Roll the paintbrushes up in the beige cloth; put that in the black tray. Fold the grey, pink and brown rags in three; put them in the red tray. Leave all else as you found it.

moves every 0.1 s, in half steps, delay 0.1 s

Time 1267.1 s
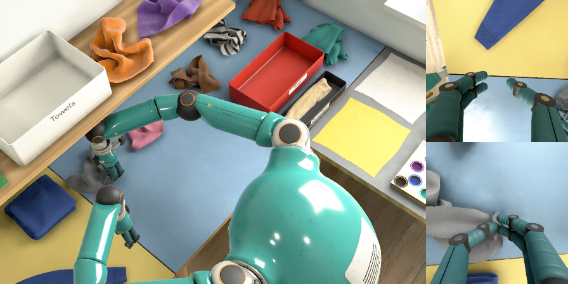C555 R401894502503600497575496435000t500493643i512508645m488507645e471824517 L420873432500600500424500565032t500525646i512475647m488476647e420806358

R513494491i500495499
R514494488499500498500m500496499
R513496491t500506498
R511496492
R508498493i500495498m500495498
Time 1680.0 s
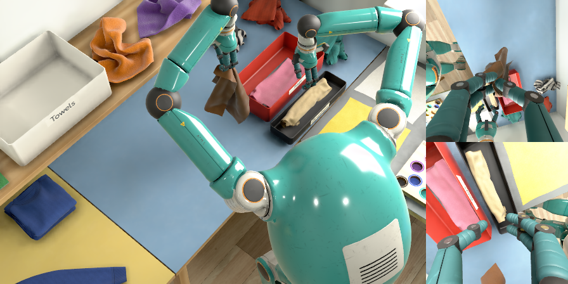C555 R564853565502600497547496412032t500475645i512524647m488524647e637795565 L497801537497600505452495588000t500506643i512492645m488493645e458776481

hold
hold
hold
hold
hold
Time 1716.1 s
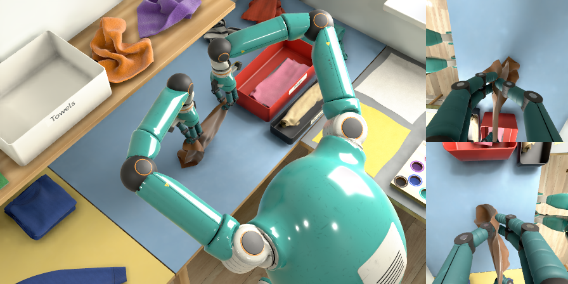C555 R497848537504600497576495435000t500495646i512505647m488504648e567786557 L468848504504600497425505565000t500505644i512493646m488492647e443789435

R511508492 L510510490
R518512488499502498500 L516514484497500499500
R523516483 L522516481
R525518479499500498500 L525518479498500496500
R525518479499500498500 L524518478
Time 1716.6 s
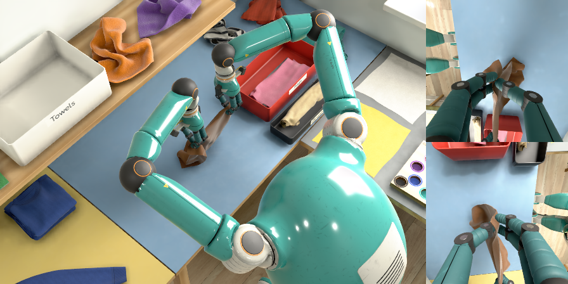C555 R502851533505600496575494435000t500495646i512505647m488504648e569786558 L473852500505600496425507566000t500505644i512493646m488492647e442789434

R525518479496500497500 L524518478
R526520481 L525520479497500499500
R524520482499502498500 L523520480496500497500
R523520480499502498500 L523520480
R523522480 L522522481
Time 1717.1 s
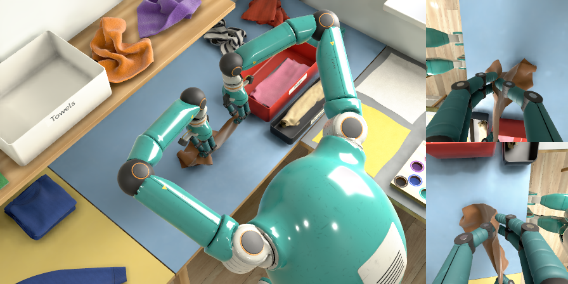C555 R508856528507600495575492434000t500495646i512505647m488504648e572788559 L480857495506600494425509565000t500505644i512493646m488492646e441791433

R522522481499500498500 L522524481499500498500
R521524484498500496500e504500500 L520524482
R519526485 L518524483498498496500
R518524483497500499500 L518526483
R521524484 L520526482497500499500
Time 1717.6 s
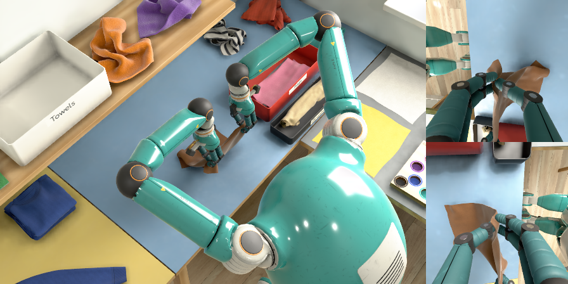C555 R513863523508599493575489434000t500495646i512505647m488504648e573789560 L485864490508599493424511565000t500505644i512493646m488492646e440793433

R521526484499500498500 L520526482497502499500e499502503
R521526484498500496500 L518524483499500498500
R518526483 L518524483499500498500
R519526485 L518526483498500496500
R519524485499500498500 L518526483
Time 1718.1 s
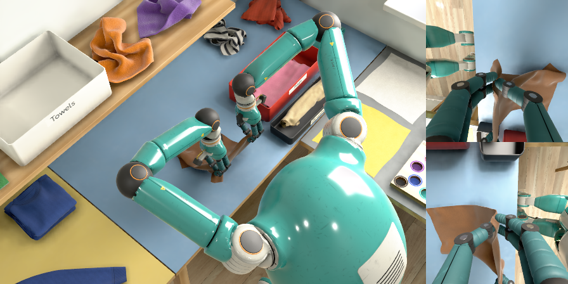C555 R519870518510599492575488435000t500495646i512505647m488504648e573791561 L490870485510599491425513565000t500505644i512493646m488492646e440795434

R519524485 L518526483499500498500
R519526485496500497500 L518526483498500496500
R519528485495500496500 L516528484495500496500
R516530487494500494500 L516530487495500496500
R514530488494500494500 L514530488494500494500
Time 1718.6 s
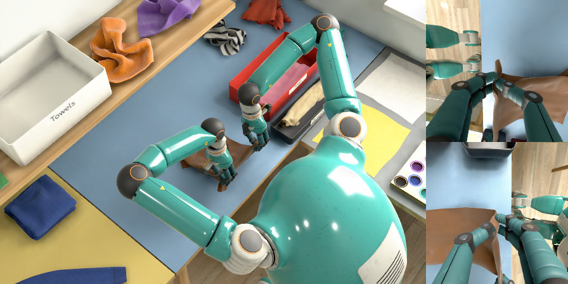C555 R524877514513599489574483435000t500495646i512505647m488504648e572794562 L495878481512599489425517565000t500505644i512493646m488492646e439799436

R514530488493500492500 L514530488493500492500
R514530488493500492500 L512530489492500490500
R513530491493500492500 L512530489492500490500
R513530491492500493500 L512530489493500492500
R511526492492500493500i500491496 L510526490494500494500
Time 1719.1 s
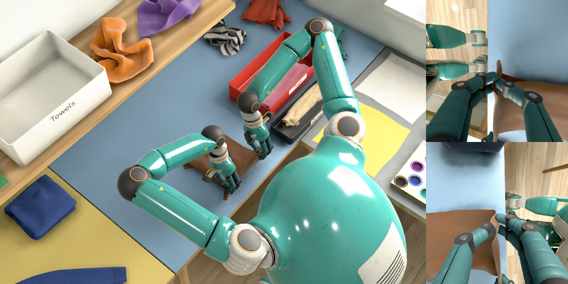C555 R527885511520596483573474437000t500495646i512505647m488504648e569799563 L499886478520596482427527563000t500505644i512493646m488492646e438806437

R508518493494500494500 L508518493495500496500
L503510496
R502502499
hold
hold
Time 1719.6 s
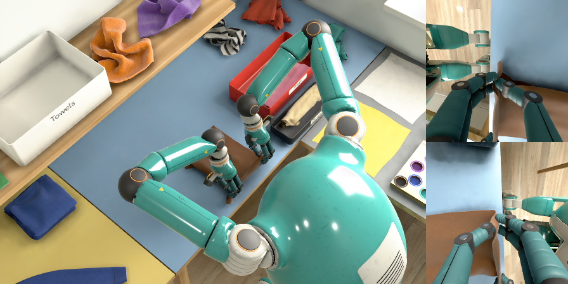C555 R529888510522595480572470437000t500495646i512505647m488504648e568801564 L500888477522596480428529563000t500505644i512493646m488492646e438808438

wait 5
R502504499499500498500e497498499 L502504499499500498500
R504508498498500496500e495498498 L504508495498500496500e502504499
R504514495495500496500 L506512494496500493500e502508504
R507516492495500496500 L509516495494500494500
R509520491494500494500 L509520495494500494500
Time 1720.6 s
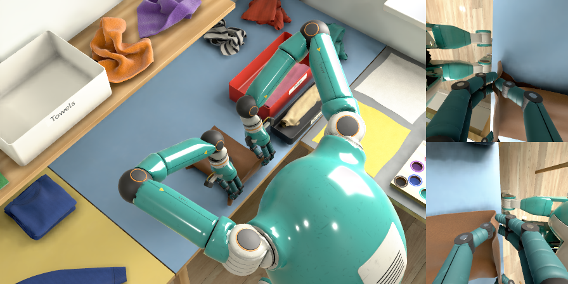C555 R530890509525594478571467438000t500495646i512505647m488504648e566801563 L502891476525594478429534562000t500505644i512493646m488492646e438810439

R508520493494500494500 L508520493493498492500
R506514494495500496500 L506514494496500493500
R504510495497500495500 L504510495498500496500
L504504498499500498500
hold
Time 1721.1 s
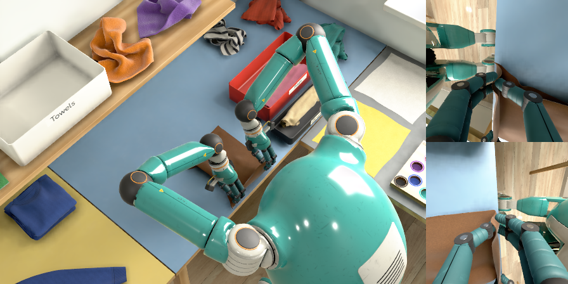C555 R531894507530592475569461439000t500495646i512505647m488504648e564804564 L503894475530592475430539560000t500505644i512493646m488492646e438814439

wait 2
Lt500495498i500506498m500506497
Lt500499499i500502499m500503498
Lt500505502i500498501m500499500
Lt500506502i500497501m500497500
Lt500509502i500494501m500494501
Lt500506501
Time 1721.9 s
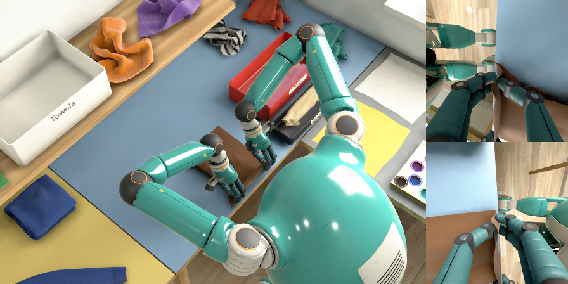C555 R531894507530592475569461439000t500495646i512505647m488504648e564804564 L503894475530592475430539560004t500511645i512490646m488490646e438814439

Li500497500m500497500
hold
Lt500502500i500497500m500498500
hold
Lm500498500
hold
Lt500503500i500497500m500497500
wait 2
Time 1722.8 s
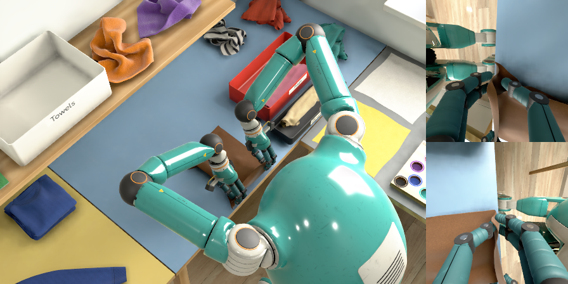C555 R531894507530592475569461439000t500495646i512505647m488504648e564804564 L503894475530592475430539560017t500517646i512483647m488484647e438814439

hold
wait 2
L497488499502500504500
L495474498507500508500
L486460503511500512500
L477456508513500516500
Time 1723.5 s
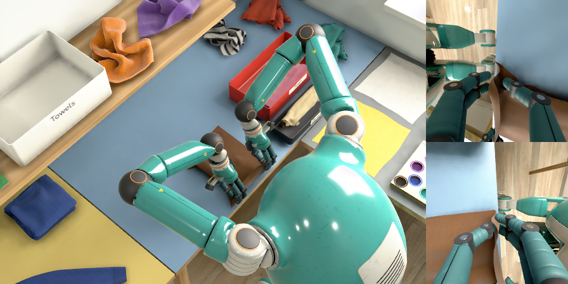C555 R531894507530592475569461439000t500495646i512505647m488504648e564804564 L502890475526594478429534561019t500519646i512482647m488482647e437809437

L466462516510500515500
L458472523508500511500
L451478527508500511500
L447480529508500511500
L446482530509500509500
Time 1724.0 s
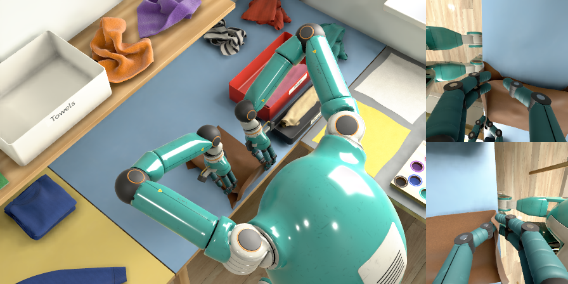C555 R531894507530592475569461439000t500495646i512505647m488504648e564804564 L491882481514598487426519564019t500519646i512482647m488482647e437802433

L447484531508500510500
L449488532507500508500
L450494534507500508500t500499500i500501500
L449502537506500506500
L451508540503500505500m500501500e503506510
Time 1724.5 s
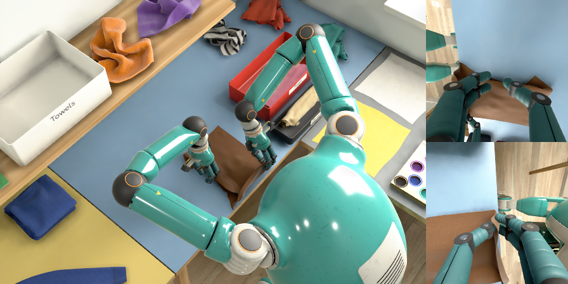C555 R531894507530592475569461439000t500495646i512505647m488504648e564804564 L477879490507600494425510565019t500519646i512482647m488482647e436802431

L452508542502500504500i500501500e506506515
L452508542505500504500t500499500e506506515
L452508542505500504500i500501500m500501500e504508511
L456508540e504516516
L463506532502500504500e503516514
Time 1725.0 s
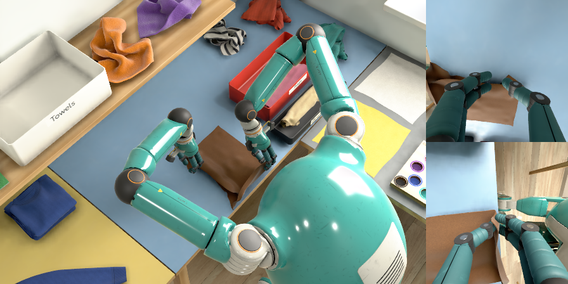C555 R531894507530592475569461439000t500495646i512505647m488504648e564805564 L464882501504600496424506565017t500517646i512483647m488483647e437804436

R500500500 L474504523e504508511
L488504511e502502504
L495502503
hold
L500500500
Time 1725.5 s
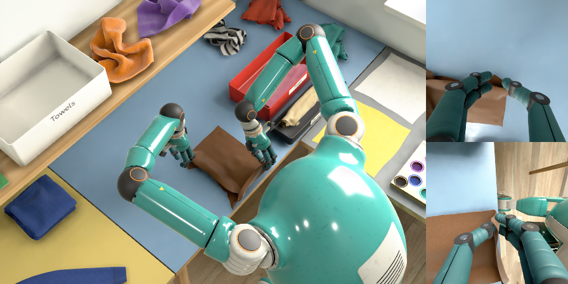C555 R531894507530592475569461439000t500495646i512505647m488504648e564805564 L459882505503600497424504565016t500517646i512484647m488484647e438806437

hold
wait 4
L503504501500506500500
L507508501499512498500
L510512501496518497500
L510514501495524498500
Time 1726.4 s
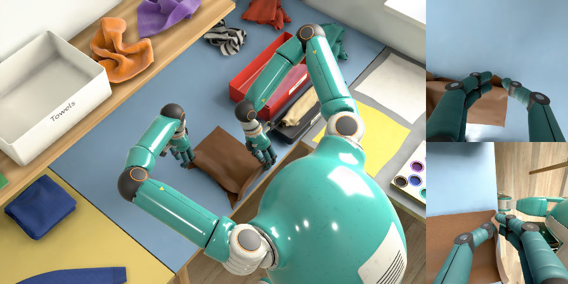C555 R531894507530592475569461439000t500495646i512505647m488504648e564805564 L460883505504600496428505570016t500517646i512484647m488484647e438807438

L513516502494526497500
L513516502495526496500
L514516501495528496500
L512514500496528497500
L513516502496526497500
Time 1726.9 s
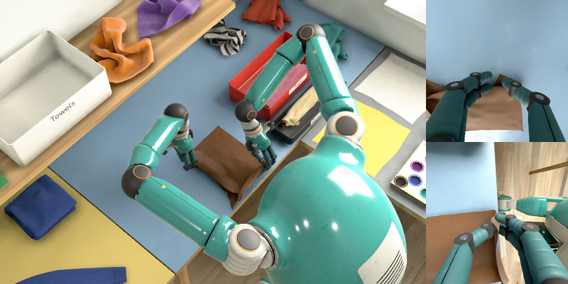C555 R531894507530592475569461439000t500495646i512505647m488504648e564805564 L464888505505599490451511586016t500517646i512484647m488484647e440811442

L513518502494524497500
L511524503495518498500
L509526504497512499500
L506524503
L504520503500502500500
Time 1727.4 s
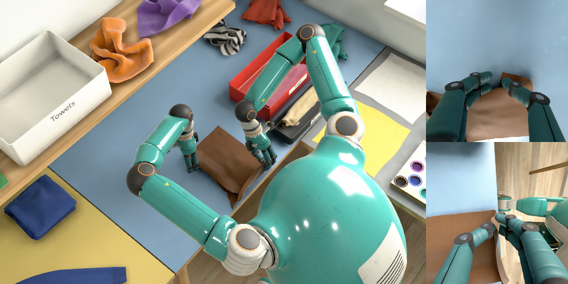C555 R531894507530592475569461439000t500495646i512505647m488504648e564805564 L466893506505599486464515592016t500517646i512484647m488484647e442815446

hold
hold
hold
L500500500
L500502500
L500506500
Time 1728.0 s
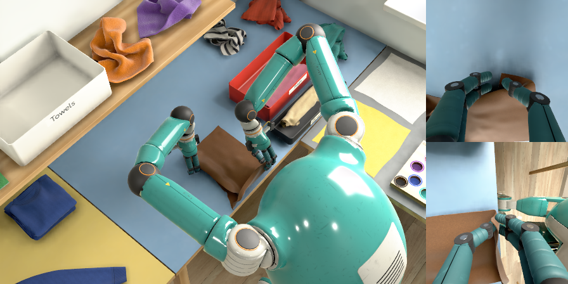C555 R531894507530592475569461439000t500495646i512505647m488504648e564805564 L467895506505599486464515592016t500517646i512484647m488484647e442816447

L500508500
L500508500
L500508500
L500508500
L500508500501500497500
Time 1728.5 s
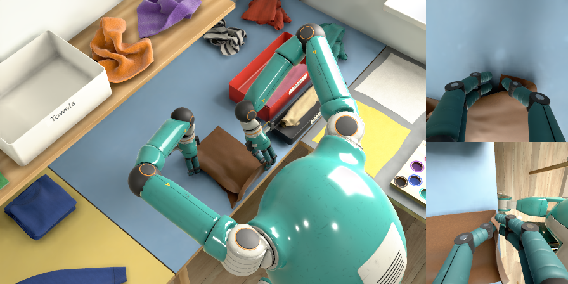C555 R531894507530592475569461439000t500495646i512505647m488504648e564805564 L466897506505599486464515592016t500517646i512484647m488484647e442817447

L500500500500500500500t500501500
hold
hold
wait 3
L500500500499500498500
hold
